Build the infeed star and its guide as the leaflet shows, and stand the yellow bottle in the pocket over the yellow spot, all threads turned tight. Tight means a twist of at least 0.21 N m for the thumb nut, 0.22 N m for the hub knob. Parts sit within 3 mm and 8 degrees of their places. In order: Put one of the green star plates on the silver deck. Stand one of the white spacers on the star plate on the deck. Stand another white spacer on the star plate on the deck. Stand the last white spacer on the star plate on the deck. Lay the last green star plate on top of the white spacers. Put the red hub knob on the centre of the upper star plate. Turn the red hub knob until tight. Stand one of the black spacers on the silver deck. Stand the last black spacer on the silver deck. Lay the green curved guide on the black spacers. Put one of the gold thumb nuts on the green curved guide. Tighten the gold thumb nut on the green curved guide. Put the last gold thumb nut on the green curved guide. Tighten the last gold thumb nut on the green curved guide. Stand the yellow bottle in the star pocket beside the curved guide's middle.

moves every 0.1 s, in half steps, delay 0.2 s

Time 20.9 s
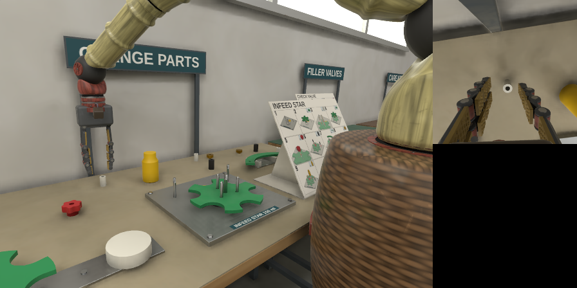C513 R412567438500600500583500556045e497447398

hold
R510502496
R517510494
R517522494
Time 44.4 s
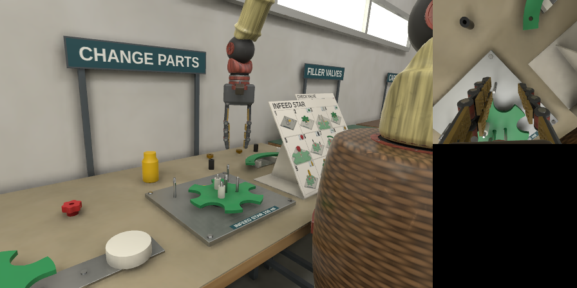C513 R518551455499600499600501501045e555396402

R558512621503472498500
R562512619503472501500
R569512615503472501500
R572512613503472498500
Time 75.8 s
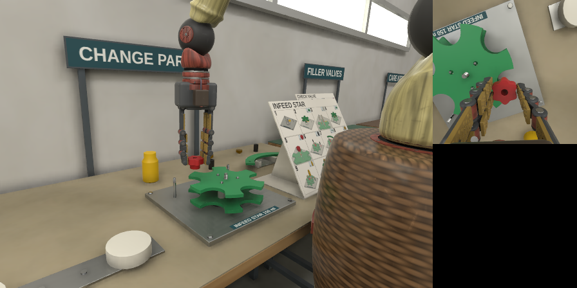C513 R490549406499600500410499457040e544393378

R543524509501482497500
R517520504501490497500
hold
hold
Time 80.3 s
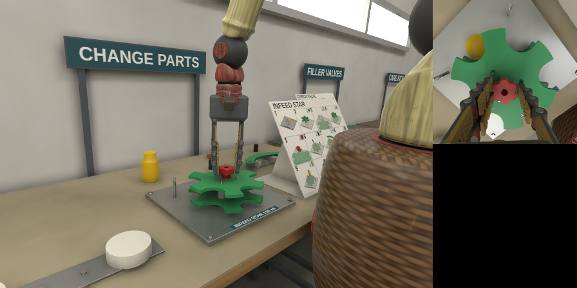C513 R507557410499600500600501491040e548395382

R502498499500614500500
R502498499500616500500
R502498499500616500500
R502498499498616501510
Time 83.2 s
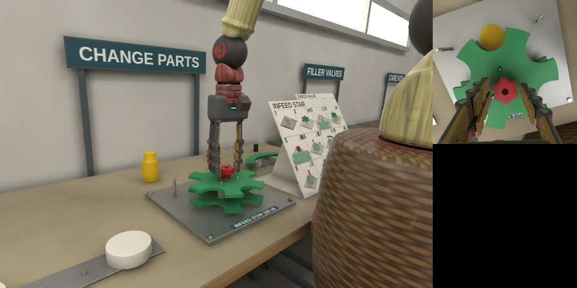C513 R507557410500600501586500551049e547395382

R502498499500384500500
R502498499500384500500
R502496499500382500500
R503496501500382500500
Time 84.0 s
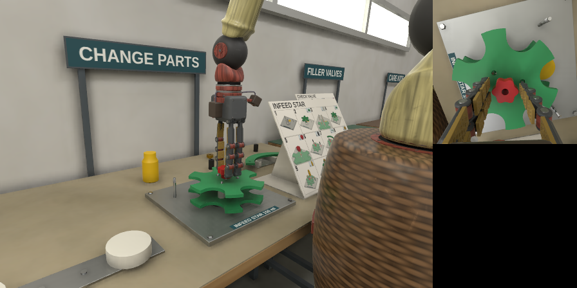C513 R507557410500600500450500587049e547395382

R502498499501384502500
R503496501501384502500
R503496501500384500486
R503496501500384500500
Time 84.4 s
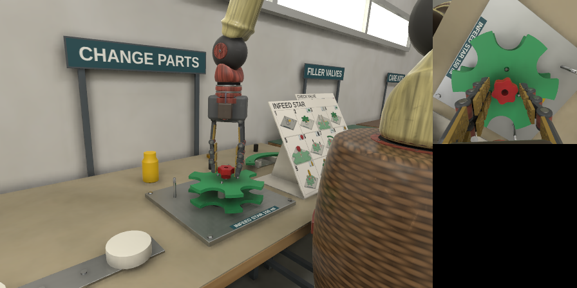C513 R507557410499600500401499512049e547395382

R502498499500398500500
R502498499500474500500
R502498499500560500500
R503498501500608500500
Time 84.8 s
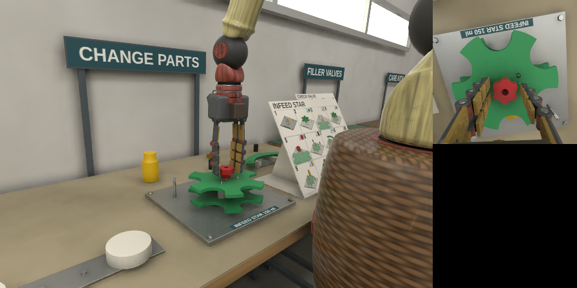C513 R507557410499600500418500442049e547395382

R503498501500616500500
R503498501500616500500
R503498501500616500500
R503498501500616500492
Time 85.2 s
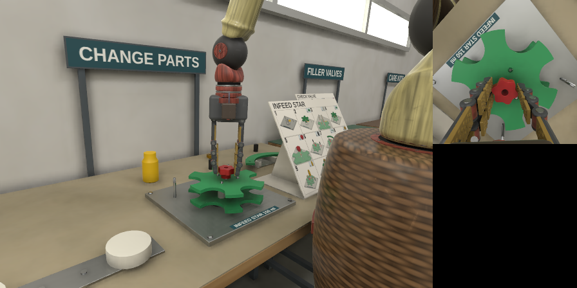C513 R507557410500600500401500511040e547395382

R503498501500616500500
R503498501500618500500
R503498501500618500500
R503498501500616500500
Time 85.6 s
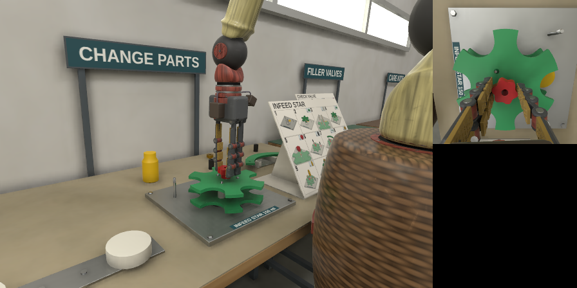C513 R507557410500600500441499580040e547395382

R504498500500616500500
R504498500500618500500
R504498500500618500500
R503498498500616500500
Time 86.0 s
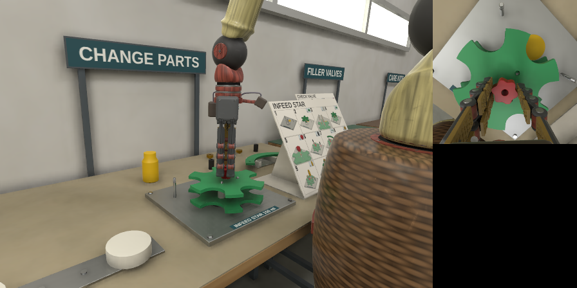C513 R507557410500600500509500600040e547395382

R503498498500616500500
R503498498500616500500
R503498498500618500500
R503498498500618500500
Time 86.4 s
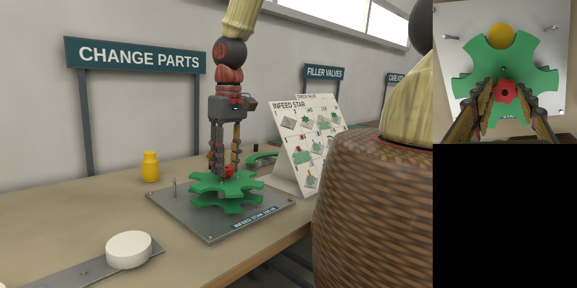C513 R507557410500600500585500552040e547395382

R503498498500616500500
R503498498500616500500
R502498499500618500500
R502498499500618500500
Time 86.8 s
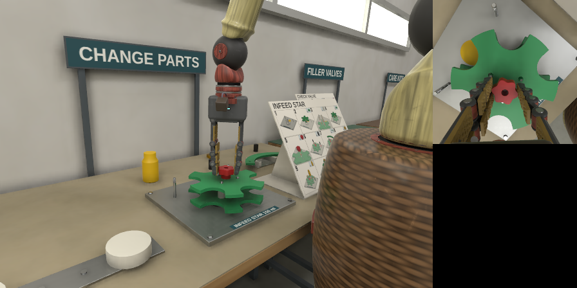C513 R507557410500600500596501472040e547395382

R502498499500616500500
R502498499500616500500
R502498499500616500510
R502498499500618500509
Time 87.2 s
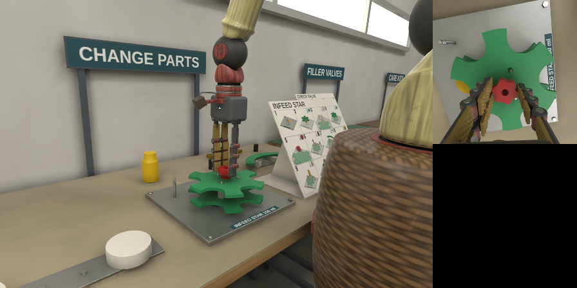C513 R507557410500600500545500410040e547395382

R502498499500610500500
R502496499500570500500
R502496499500528500500
hold
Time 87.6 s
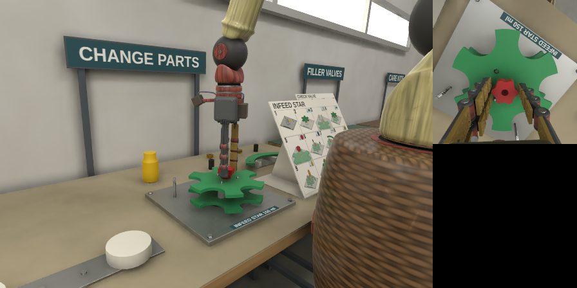C513 R507558410500600500468500405048e547395382

hold
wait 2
R501498502501454502500
R501496502501408502500
R503496501500384500500
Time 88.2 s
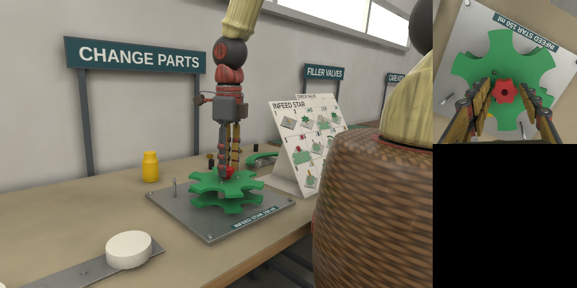C513 R507557410500600500463500407049e547395382

R502496499500384500500
R502498499500384500500
R502498499500384500500
R503498501500382500500
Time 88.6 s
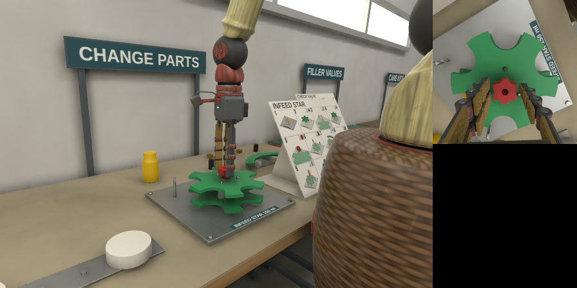C513 R507557410499600500534501406049e547395382

R503498501500384500500
R503496501500384500500
R502496499500384500500
R502496499500384500500
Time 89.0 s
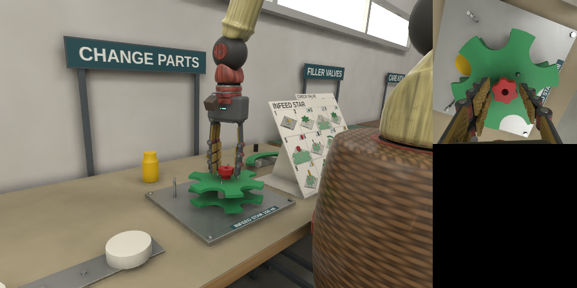C513 R507557410499600500592501461049e547395382

R503498501500384500500
R503498501500382500500
R503498501500382500500
R502498499500384500500
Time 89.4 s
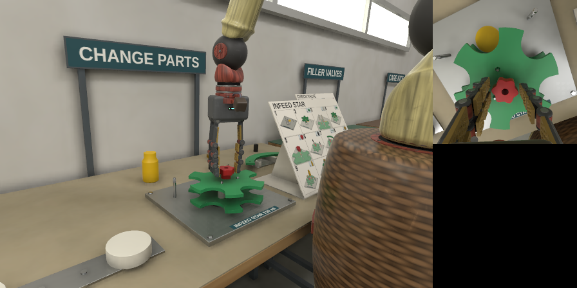C513 R507557410500600500591500542049e547395382

R502498499500384500500
R502496499500384500500
R503496501500384500500
R503496501501384502500
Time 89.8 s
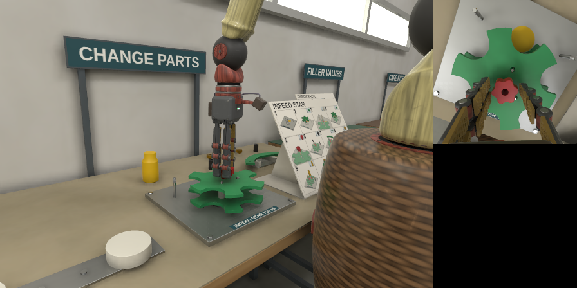C513 R507557410500600500531500595049e547395382

R503498501500384500500
R502498499500382500500
R500498500500382500500
R502498499500384500500
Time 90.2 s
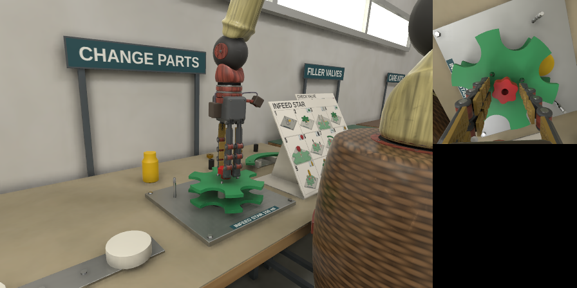C513 R507557410499600500451499587049e547395382

R503496501500384500500
R503496501500384500500
R503496501501384502486
R502498499500384500500
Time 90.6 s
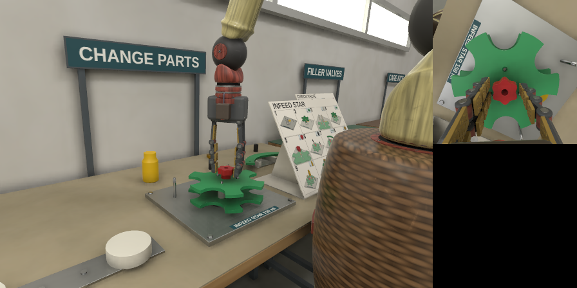C513 R507557410500600500403500522049e547395382

R502498499500398500500
R502498499500474500500
R502498499498560501500
R503496501498608501500
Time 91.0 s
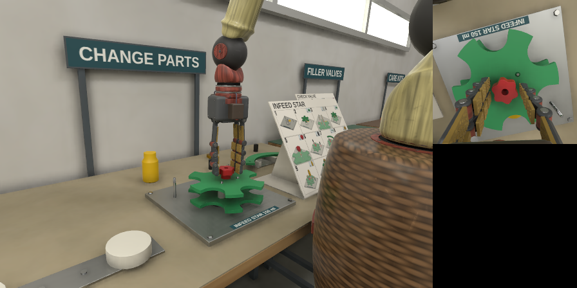C513 R507557410500600500416500446049e547395382

R503496501500616500500
R503498501500616500500
R503498501500616500500
R503498501500616500492
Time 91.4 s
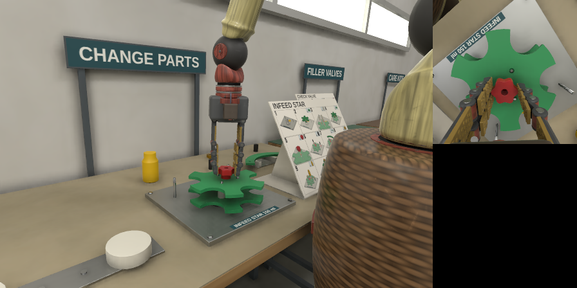C513 R507557410499600500400499501040e547395382

R503498501500616500500
R503498501500618500500
R502498499500618500500
R502498499500616500500
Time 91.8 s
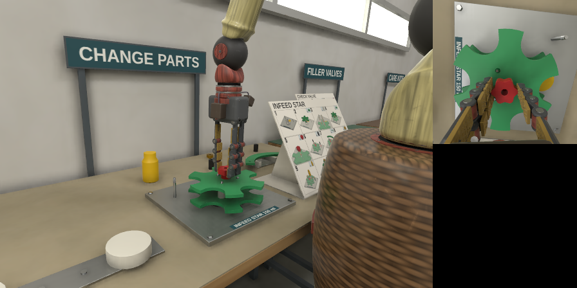C513 R507557410499600500433499574040e547395382

R502498499498616501500
R502498499498618501500
R502498499500618500500
R502498499498616501500
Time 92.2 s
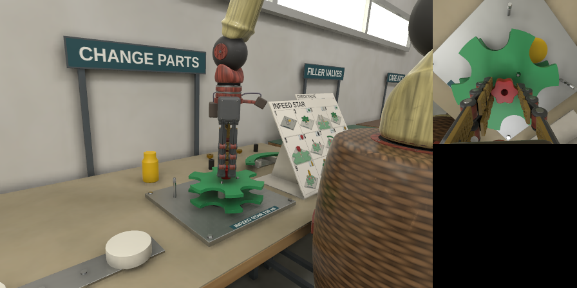C513 R507558410499600501509500600040e547395382

R502498499498616501500
R502498499500618500500
R502498499498618501500
R502498499498618501500
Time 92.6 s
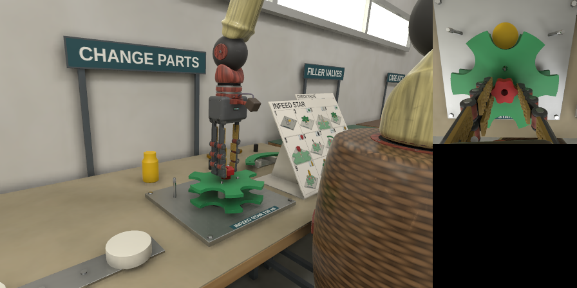C513 R507558410500600501579500561040e547395382

R502498499500616500500
R502498499500616500500
R502498499500618500500
R502498499500618500500
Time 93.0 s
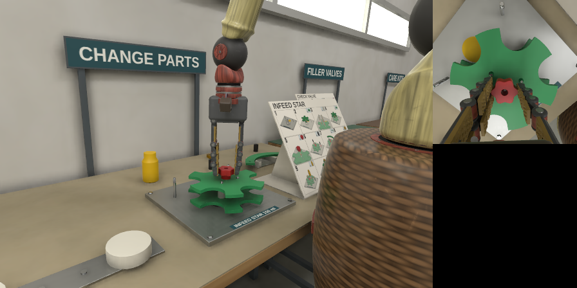C513 R507558410500600500598500482040e547395383

R500498500500616500500
R500498500500616500500
R500498500500616500510
R500498500500618500509
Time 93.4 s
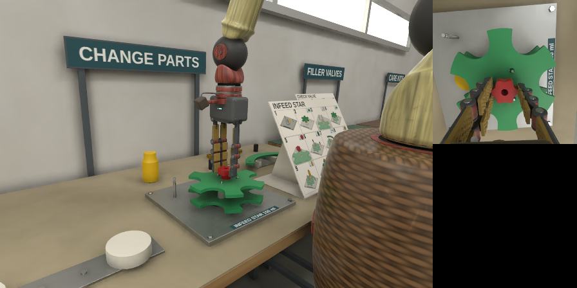C513 R507558410500600500553500415040e547395383

R501498502500610500500
R501498502500570500500
R503496501500528500500
R503496498
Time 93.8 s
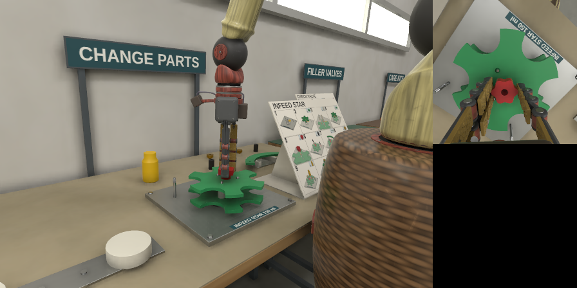C513 R507558410500600500475500403042e546395383

hold
hold
hold
hold
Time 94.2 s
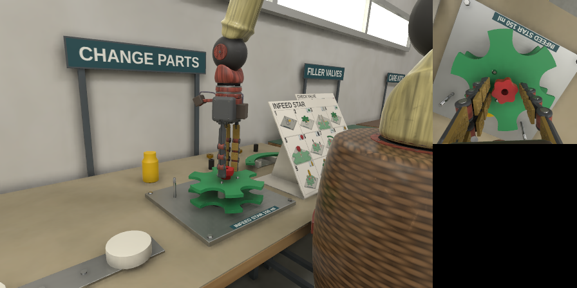C513 R507558410500600500463500407049e547395383

R503498501500494500500
R503498501500456500500
R503498501500414500500
R502496499501388502500
R502496499501384502500
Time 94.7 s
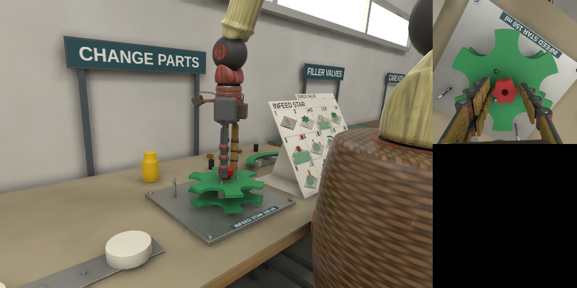C513 R507558410500600500474500403049e547395383

R502496499500384500500
R503498501500384500500
R503498501500382500500
R503498501500382500500
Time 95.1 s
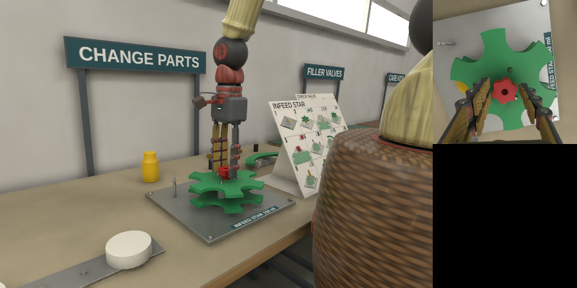C513 R507558410499600501560501420049e547395382

R502496499500382500500
R502498499500384500500
R503498501500384500500
R503498501500384500500
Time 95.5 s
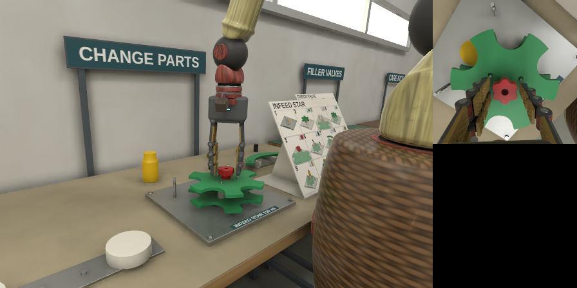C513 R507558410499600500598501481049e547395382

R503496501500384500500
R502496499500382500500
R502498499500382500500
R502498499500384500500
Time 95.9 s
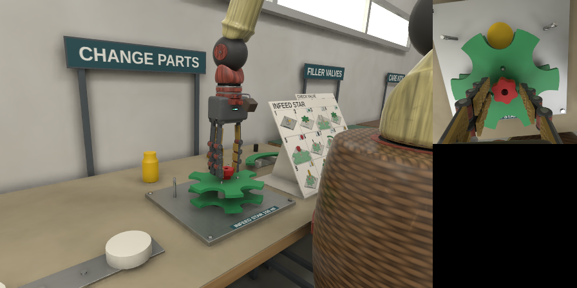C513 R507558410499600500574500567049e547395383

R503498501501384502500
R501496502501384502500
R503496501500382500500
R502496499500382500500
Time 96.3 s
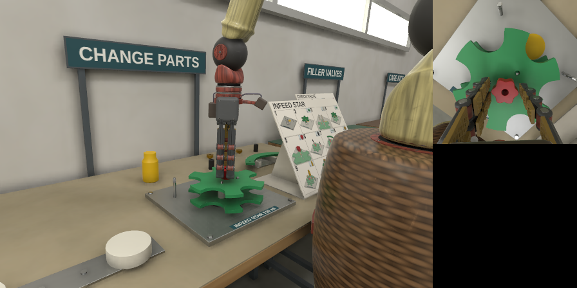C513 R507558410499600500501500600049e547395382

R502498499500384500500
R503498501501384502500
R503498501501384502500
R502498499500382500500
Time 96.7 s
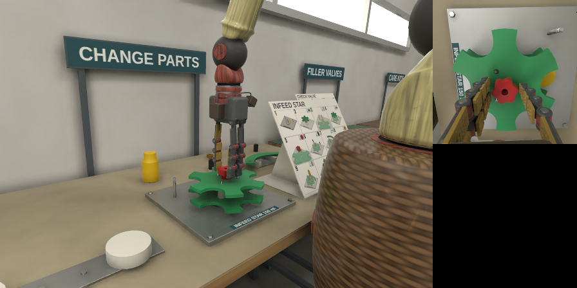C513 R507558410500600500427500568049e547395382

R502498499500382500500
R502496499500384500486
R503496501501384502500
R503496501501398502500
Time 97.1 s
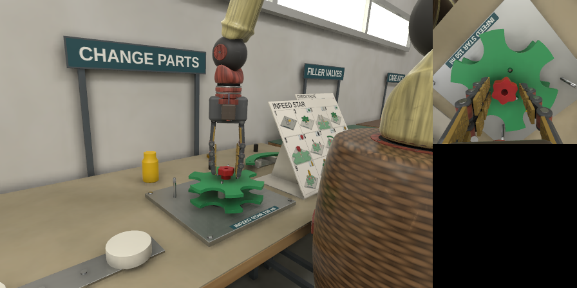C513 R507558410499600500400499491049e547395382

R503498501500474500500
R502498499500560500500
R502498499500608500500
R502498499500618500500
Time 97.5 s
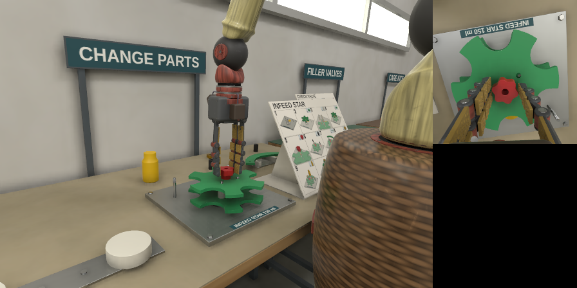C513 R507558410499600500412499452042e547395382

R502498499500618500500
R502498499500616500492
R502498499498616501500
R502498499498616501500
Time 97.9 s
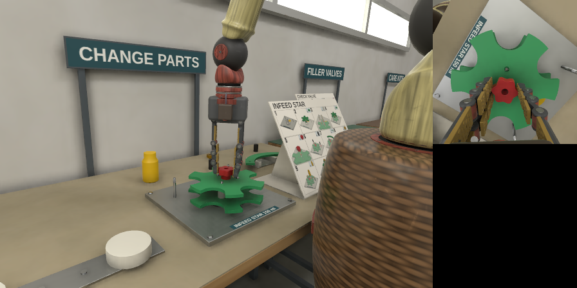C513 R507558410499600501405499532040e547395382

R502498499500618500500
R502498499500618500500
R502498499498616501500
R502498499498616501500
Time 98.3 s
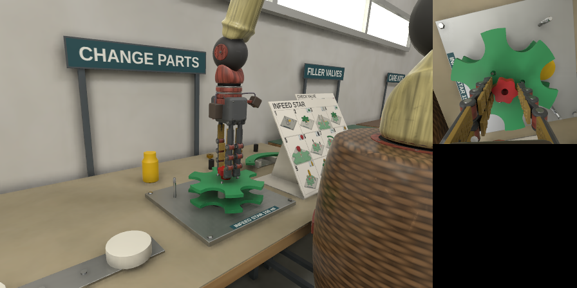C513 R507558410500600501459499591040e547395382

R502498499498618501500
R502498499498618501500
R502498499498616501500
R502498499498616501500
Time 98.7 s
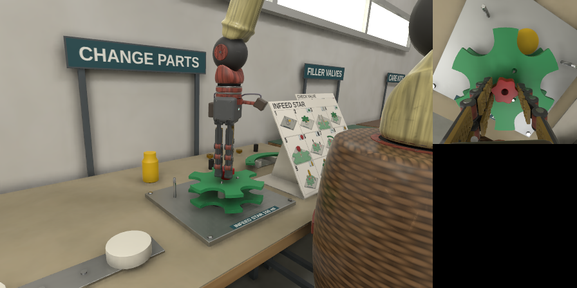C513 R507558410499600501540500592040e547395382

R503498501498618501500
R503498501500618500500
R503498501500616500500
R503498501500616500500
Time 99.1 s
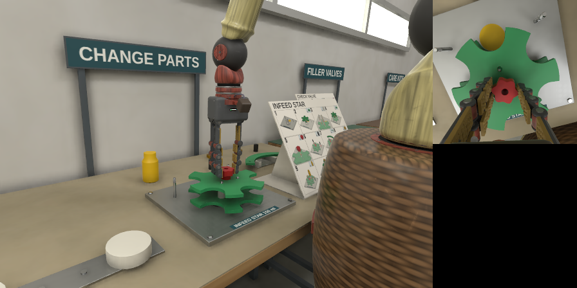C513 R507558410500600500594500533040e547395383

R503498501500616500500
R503498501500618500500
R503498501500618500500
R503498501500616500500
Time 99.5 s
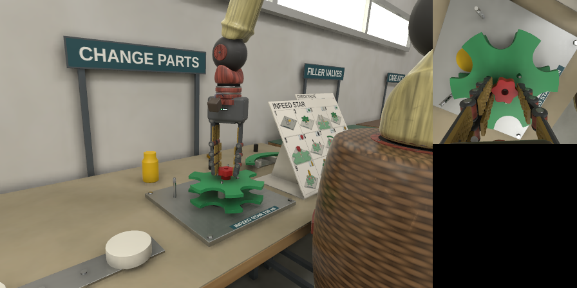C513 R507558410500600500588500453040e547395383

R503498501500616500500
R503498501500616500510
R503498501500616500509
R503498501500610500500
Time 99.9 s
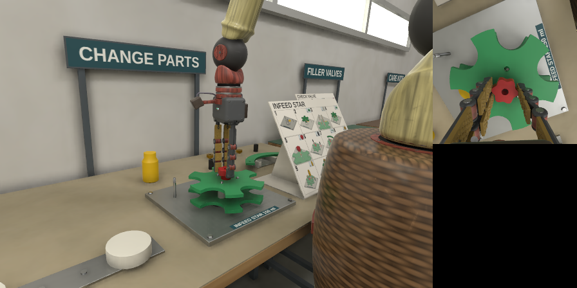C513 R507558410499600500525500403040e547395383

R503498501500572500500
hold
R502496499500504500500
hold
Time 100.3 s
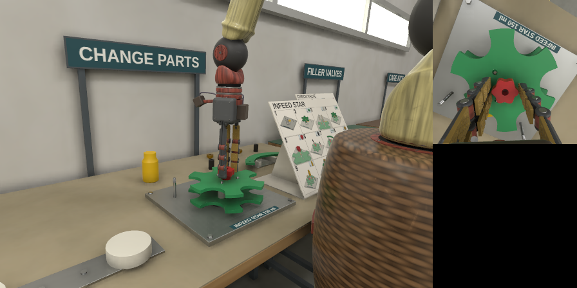C513 R507558410499600500463500407049e546395383

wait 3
R501498502500494500500
R502498499500458500500
R502498499500418500500
R502496499500394500500
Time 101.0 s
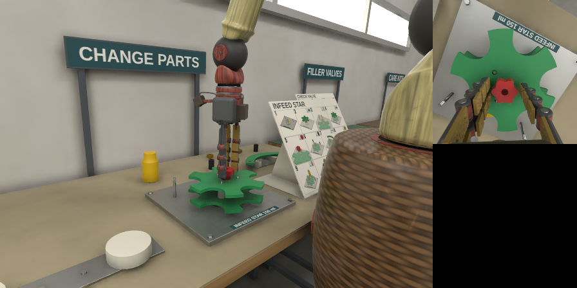C513 R507558410499600500465500406049e546395383

R503496501500390500500
R503496501500388500500
R503498501500388500500
R502498499500388500500
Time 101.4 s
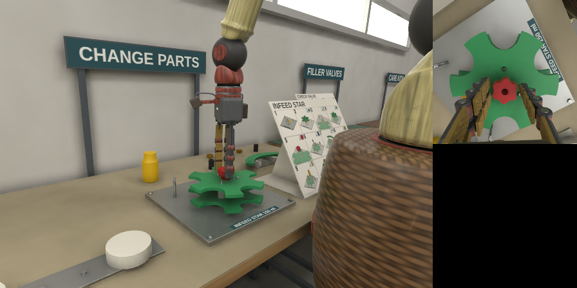C513 R507558410500600500530500404049e546395383

R502498499500388500500
R502498499498388501500
R503496501498390501500
R503496501500390500500
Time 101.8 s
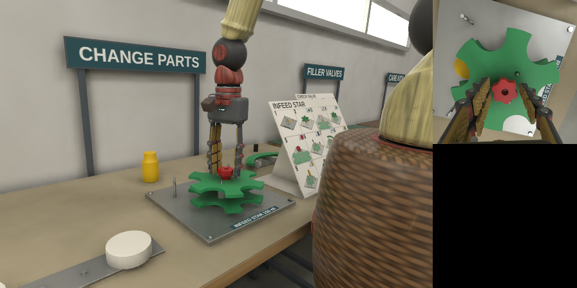C513 R507558410500600501589500454049e546395383

R503496501501388502500
R502498499500388500500
R503498501500390500500
R503498501500388500500
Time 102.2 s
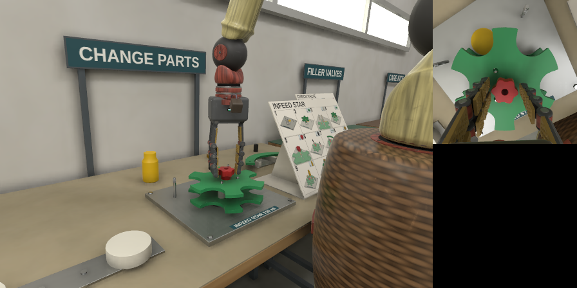C513 R507558410500600500598500521049e547395383

R503498501500388500500
R502496499500388500500
R502496499500390500500
R502498499501390502500
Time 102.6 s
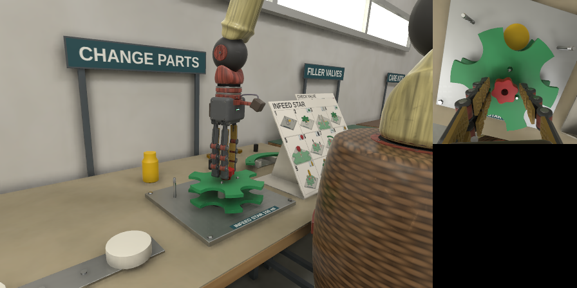C513 R507558410500600500544500590049e546395383

R503498501501388502500
R503498501500388500500
R501496502500388500500
R500498500500388500500
